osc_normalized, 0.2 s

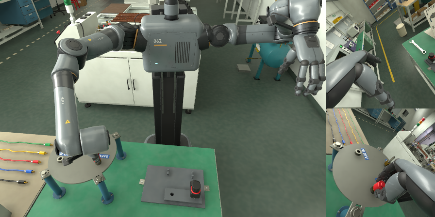R 550 -321 198, 0 0 -100, -88 -48 0, 18, tips 16 29 123, 25 62 124, 6 63 124, -13 42 57. L 498 340 471, 0 0 -100, -100 0 0, 96, tips 17 13 122, 29 -106 123, 6 -107 125, -18 -107 121. Base. Camera 989 -85 802, -76 3 -65, 5 100 -1

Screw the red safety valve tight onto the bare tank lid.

[-0.004, 0.001, 0.000, -0.007, 0.001, -0.641, 0.94, 0.000, 0.000, 0.000, 0.000, 0.000, 0.000, 0.000, 0.000, 0.000, 0.000, 0.000, 0.000, 0.000, 0.000, 0.000, 0.000, 0.000, 0.000, -1.00, 0.000, 0.000, 0.000, 0.000, 0.000, 0.000, 0.000, 0.000, 0.000, 0.000, 0.000, 0.000, 0.000, 0.000, 0.000]
